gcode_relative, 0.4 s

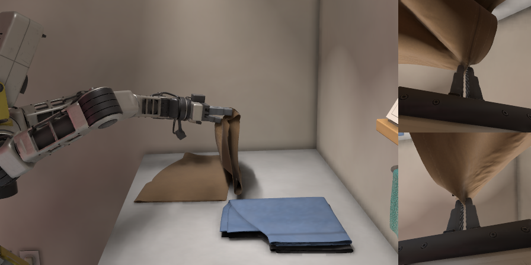R 692 -183 1047, 98 -13 -15, 13 99 0, 7. L 811 156 941, 94 -13 -31, 14 99 0, 6. Base. Camera 66 -1491 1350, 37 90 -24, 92 -39 -4

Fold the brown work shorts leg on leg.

T1 G91 G1 X0.0 Y0.0 Z0.0 A0.0 B0.0 C0.0 S4.5
T2 G91 G1 X0.0 Y0.0 Z0.0 A0.0 B0.0 C0.0 S7.6
